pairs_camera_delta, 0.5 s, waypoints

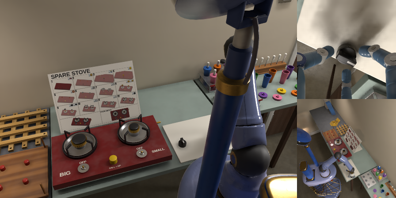R 397 141 1269, 0 78 62, -32 -59 74, 48, tips 0 -32 146, 28 16 147, -28 16 147. Base. Camera 948, -1 -78 -63

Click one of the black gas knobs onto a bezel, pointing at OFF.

position x=+1 y=+11 z=+8 rotation rx=+0.2 ry=+0.0 rz=+0.0 grip=-28 thumb thumb_x=+0 thumb_y=+9 thumb_z=+0 index index_x=-9 index_y=-6 index_z=+0 middle middle_x=+10 middle_y=-6 middle_z=+0 | base forward=+0 left=+0 turn_left=+0.0
